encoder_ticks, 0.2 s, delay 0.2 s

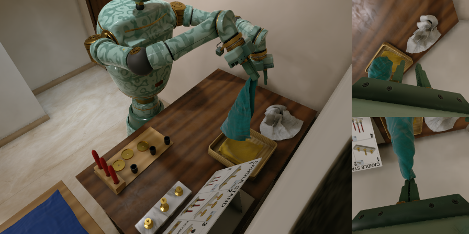R joints 110 9 -77 71 89 -98 86, 668 -13 446, 70 8 -71, -10 100 2, 1. L joints 89 33 -68 83 102 -112 21, 625 202 275, 34 0 -94, 82 48 30, 28. Torso joints 314. Base. Camera 897 -651 897, -48 50 -72, 74 67 -2
3297,2152,1170,2855,3061,936,3024,1,3059,2420,1269,2995,3209,771,2288,28,314,0,0,2048

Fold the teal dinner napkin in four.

3297,2152,1170,2855,3062,936,3023,0,3059,2420,1269,2995,3209,771,2288,28,314,0,0,2048
